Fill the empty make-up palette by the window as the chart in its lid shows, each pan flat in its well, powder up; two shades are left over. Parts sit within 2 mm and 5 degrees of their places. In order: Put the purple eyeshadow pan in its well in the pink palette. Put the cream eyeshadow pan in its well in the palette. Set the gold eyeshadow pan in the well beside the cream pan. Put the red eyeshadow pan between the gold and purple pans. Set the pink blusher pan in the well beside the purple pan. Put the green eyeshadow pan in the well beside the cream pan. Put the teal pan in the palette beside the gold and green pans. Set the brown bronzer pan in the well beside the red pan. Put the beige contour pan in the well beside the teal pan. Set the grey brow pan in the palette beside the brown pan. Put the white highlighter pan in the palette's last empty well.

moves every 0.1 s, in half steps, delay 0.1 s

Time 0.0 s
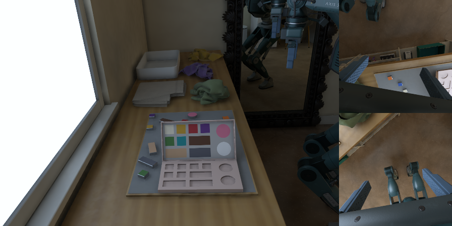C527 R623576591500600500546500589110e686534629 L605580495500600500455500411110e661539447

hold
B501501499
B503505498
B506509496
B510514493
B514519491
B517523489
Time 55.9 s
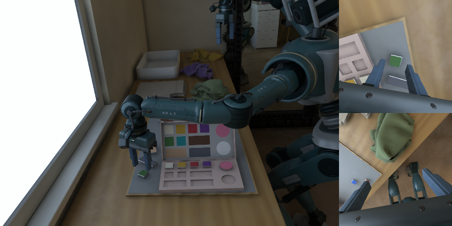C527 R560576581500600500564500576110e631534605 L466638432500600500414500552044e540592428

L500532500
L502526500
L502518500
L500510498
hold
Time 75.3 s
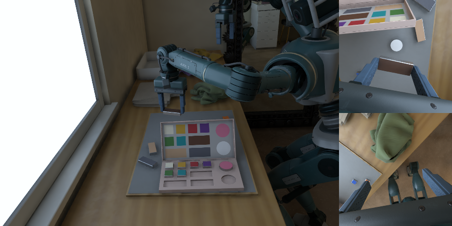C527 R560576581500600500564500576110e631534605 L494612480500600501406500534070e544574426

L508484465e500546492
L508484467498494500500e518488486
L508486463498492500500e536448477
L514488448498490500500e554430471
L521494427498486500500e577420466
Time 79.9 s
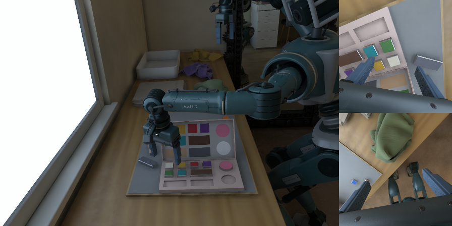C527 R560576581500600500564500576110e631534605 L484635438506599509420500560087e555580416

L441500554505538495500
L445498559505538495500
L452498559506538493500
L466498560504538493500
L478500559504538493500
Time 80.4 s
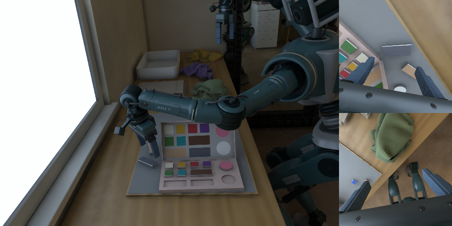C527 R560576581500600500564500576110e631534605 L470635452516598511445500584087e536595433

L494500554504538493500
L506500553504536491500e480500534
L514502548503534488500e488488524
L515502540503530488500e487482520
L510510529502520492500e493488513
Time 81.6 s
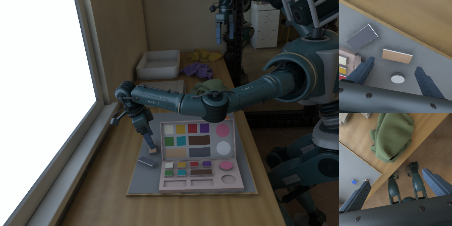C527 R560576581500600500564500576110e631534605 L472637469530595505483500599087e527596447

L502528500
L502532500
L500528500
L500520500
L500512500500500498500
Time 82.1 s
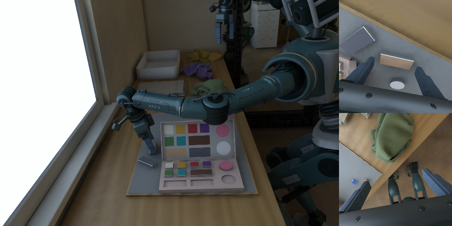C527 R560576581500600500564500576110e631534605 L472643469530595505483500598087e527598447

hold
hold
L500500500
L500500500500500500480
hold
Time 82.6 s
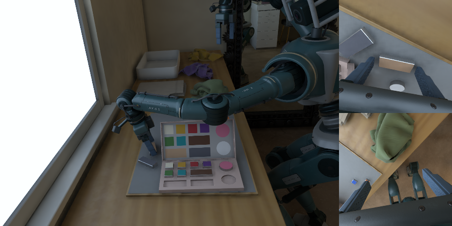C527 R560576581500600500564500576110e631534605 L472645469531595505483500598086e527598447

hold
hold
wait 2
L500492500500500500496
L500480500
L500466502500494502500
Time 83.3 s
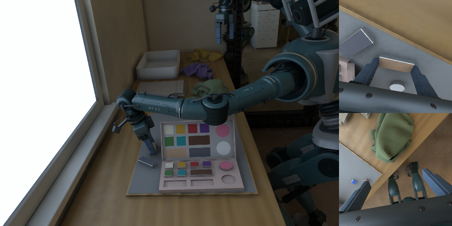C527 R560576581500600500564500576110e631534605 L472644469531595505483500598069e527598447

L499456504500482502500
L497458505500472500500
L496470507500466500500
L496482509500462500500
L496490507500462500500
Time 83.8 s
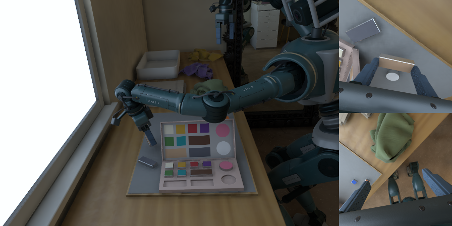C527 R560576581500600500564500576110e631534605 L471635470529595511466500594069e527596447

L494494507502462500500
L494494507500462500500
L493494503500462500500
L492496498500464500500
L491496494500462500500
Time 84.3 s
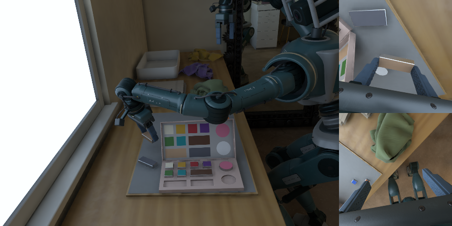C527 R560576581500600500564500576110e631534605 L470633472524595520436500577069e528596444

L490496491500462500500
L487496485500462502500
L484496478500464502500
L484496472500462500500
L485498466500462500500
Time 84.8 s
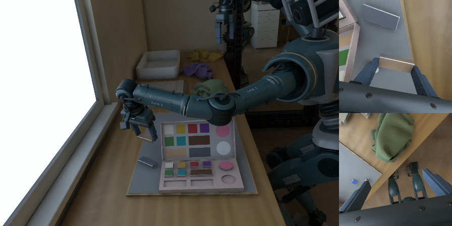C527 R560576581500600500564500576110e631534605 L467632469516595526414500551069e530595441

L487500456500462500500
L491500449500464502500
L495502439500464502500
L499502430500462500500
L506504419500462500500
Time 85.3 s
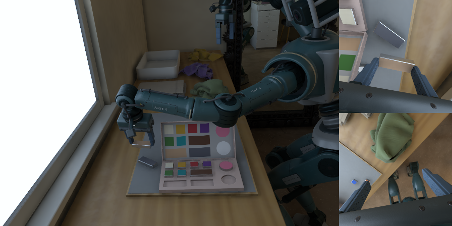C527 R560576581500600500564500576110e631534605 L464632457506595530402500520069e534594435

L516506409500466500500
L534508405500474500500
L552508407500484500500
L569508415500496500500e575460441
L580506426500506500500
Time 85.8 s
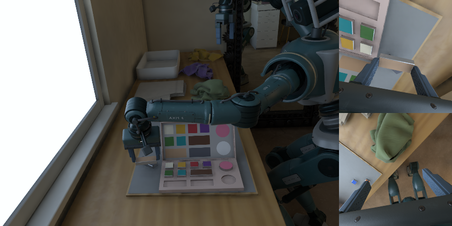C527 R560576581500600500564500576110e631534605 L471634434498595531400500493069e546588422

L584510437502514498500
L580514446500516498500
L560518460500512498500
L536520475500508498500
L517518489
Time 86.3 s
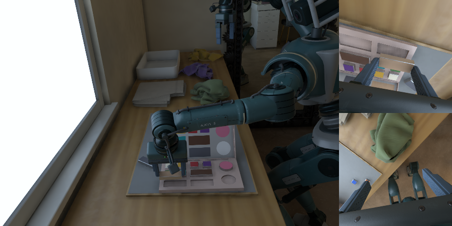C527 R560576581500600500564500576110e631534605 L490637419500595531400500502069e564580412

hold
hold
hold
hold
L498502502
L498504502500502502500
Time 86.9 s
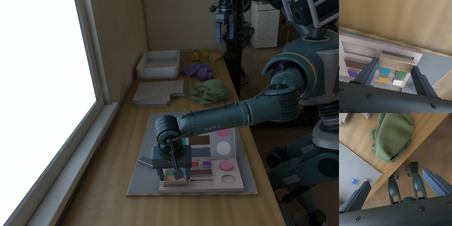C527 R560576581500600500564500576110e631534605 L492639417501595531400500503069e565579411

L498506502
L500508500
L500512502
L500512502
L500512500
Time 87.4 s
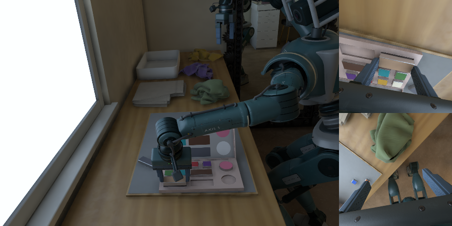C527 R560576581500600500564500576110e631534605 L492641417501595531400500504069e565580411

L500510500
hold
hold
L500502500500500500510
L500502500500500500504
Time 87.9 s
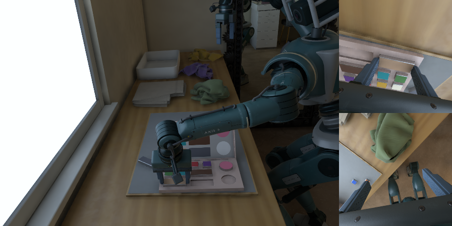C527 R560576581500600500564500576110e631534605 L492643418501595531400500504069e564580412

L500498500
L500484500
L497470503498502500500
L485464519496508499500
L471466537492516500506
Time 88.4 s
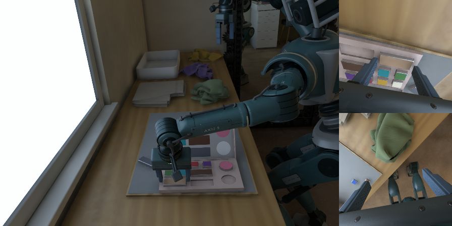C527 R560576581500600500564500576110e631534605 L491640418501595531400500505073e564580412

L462480551487524501500
L459490556485530503500
L456498558483534504500
L457500556482534506500
L454502557484534507500
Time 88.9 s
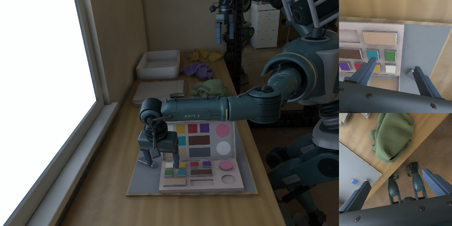C527 R560576581500600500564500576110e631534605 L482635430505598519404500526079e554583417

L454502557486532507500
L454504559486532507500
L457506556486532509500
L466514541488528508500
L478518524490520506500
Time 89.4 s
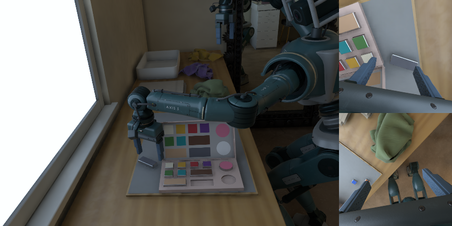C527 R560576581500600500564500576110e631534605 L471636445503600504416500553079e542591426

L490512510
hold
hold
hold
L502514500
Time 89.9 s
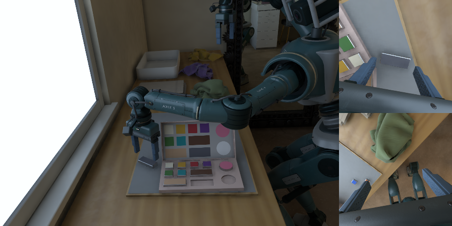C527 R560576581500600500564500576110e631534605 L468638448500600500421500561079e539592429

L502528500
L502532498
L502528498
L500518500
L500510502
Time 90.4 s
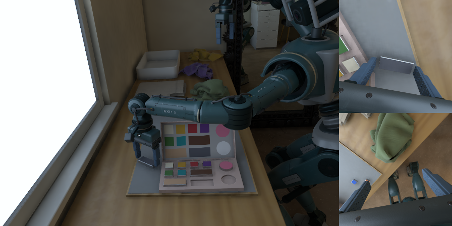C527 R560576581500600500564500576110e631534605 L468644448500600500420500561079e540593428

hold
L500502500
hold
L500500500500500500487
hold
hold
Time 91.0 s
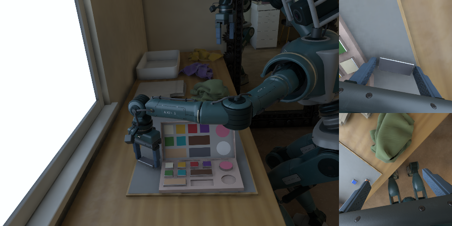C527 R560576581500600500564500576110e631534605 L468645448500600500420500561075e540593428

hold
L500494500
L500482500
L508466494502496500500
L520452482500492500500
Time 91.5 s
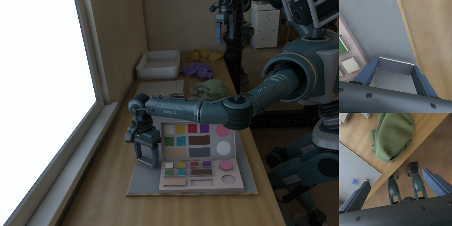C527 R560576581500600500564500576110e631534605 L468644448500600500420500561070e540593428

L539452466500486500500
L558466452500480500500
L573482441500472500500
L581492441500468500500e581450449
L583500443502468498500
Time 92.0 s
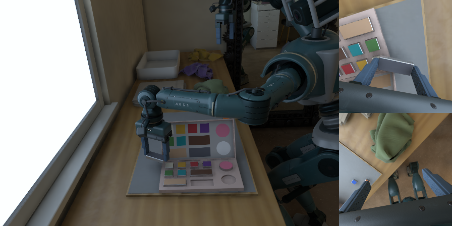C527 R560576581500600500564500576110e631534605 L479634438499600499412500548070e552583418

L582504445502468498500
L583504443500466498500
L583504443500466500500
L577508448500470500500
L570514452500472500500
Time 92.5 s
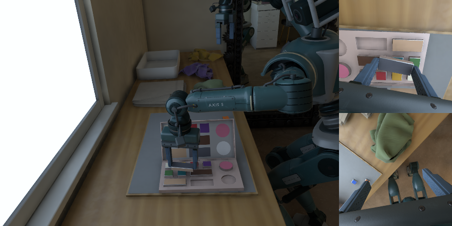C527 R560576581500600500564500576110e631534605 L501635424500600500402500520070e574573409

L551518464500480498500
L532520478500488498500
L514516491500494500500
hold
hold
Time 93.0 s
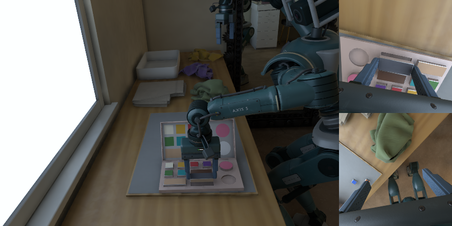C527 R560576581500600500564500576110e631534605 L513640416500600500400500504070e585570407

hold
L498502498
L499504496498502498500
L498508498
L500510500
L500512500e503510497
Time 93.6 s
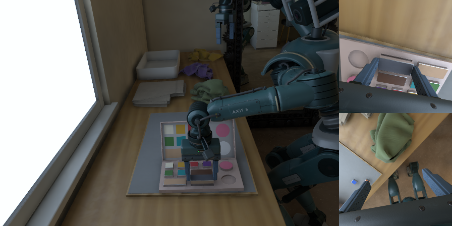C527 R560576581500600500564500576110e631534605 L513641415501600500400501504070e585570407

L500512500
L500510500
L500508500
hold
L500502500
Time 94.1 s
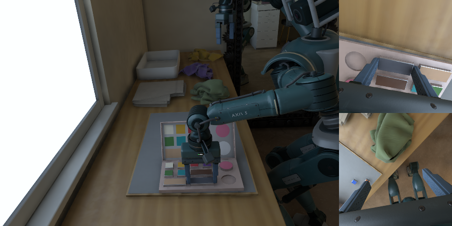C527 R560576581500600500564500576110e631534605 L513643415501600500400501504070e584571407

hold
hold
L500500500500500500510
L500500500500500500504
L500492500
L500480500
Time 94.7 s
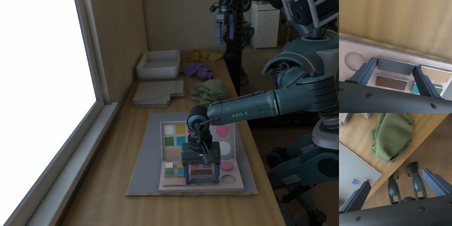C527 R560576581500600500564500576110e631534605 L513644415501600500400501504075e584571407

L498462510
L494444527
L490434551500500500487
L486432571500498500500
L483436582498496502500
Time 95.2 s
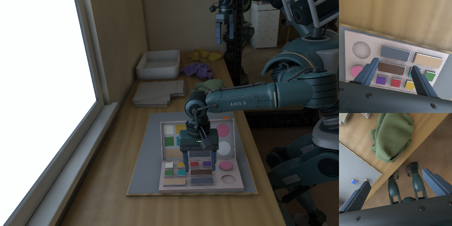C527 R560576581500600500564500576110e631534605 L512633421500600500400500504065e584569408

L483438584498494502500
L482438586496492499500
L482438586496488499500
L482444590496488501500
L481454592494486501500e428500529
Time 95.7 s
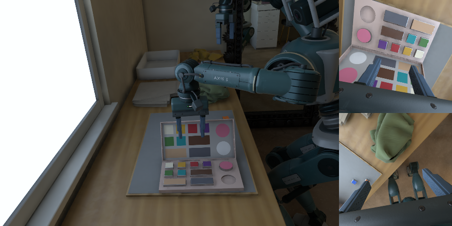C527 R560576581500600500564500576110e631534605 L507616443500600496400500498061e573568411

L480472596494486499500e426488538
L479494602494484499500e422490546
L479512594496484499500e422514544
L477530573496482499500e431526540
L477540554494482501500e449512536
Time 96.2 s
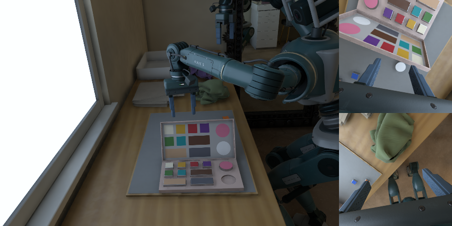C527 R560576581500600500564500576110e631534605 L502610467502599490401501485061e554568421

L476554542492478500500e463484539
L471574526490472498500e466472543
L469588511491470496500
L471590502491470496500
L478574497492478498500
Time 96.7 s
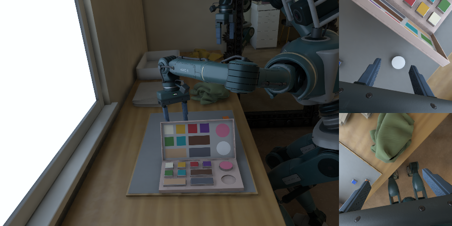C527 R560576581500600500564500576110e631534605 L495626477507598483407500464061e543566431

L486550497494486499500
L493528496
L498512498500498500500
hold
hold
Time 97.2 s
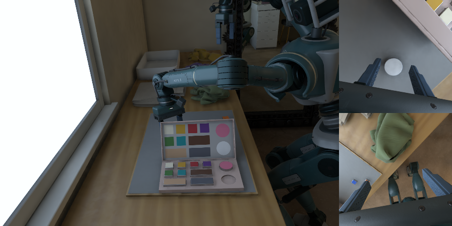C527 R560576581500600500564500576110e631534605 L492638477511597480412500453061e538566437

L499512506
L498524508
L498530508
L499526504
L500518502
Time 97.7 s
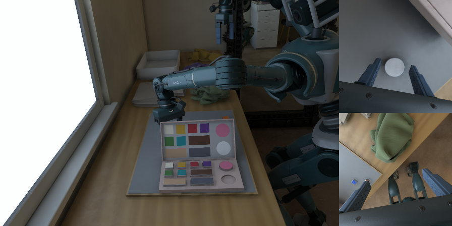C527 R560576581500600500564500576110e631534605 L492642478511597480412500453061e537566438

L500510500
hold
hold
L500500500
L500500500500500500480
hold
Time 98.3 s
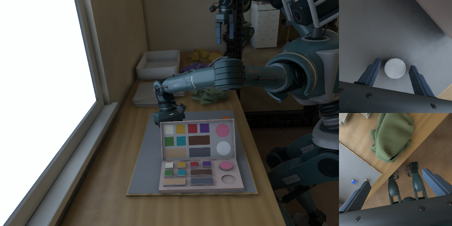C527 R560576581500600500564500576110e631534605 L492645478511597480412500453061e536567439

hold
hold
hold
hold
L500494500
L500480500
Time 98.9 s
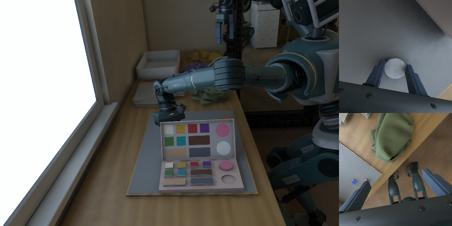C527 R560576581500600500564500576110e631534605 L492645478511597480412500453043e536567439

L504458499500502500500
L511434496500506500500
L522416495500510500500
L533406491500516500500
L540402487500520500500
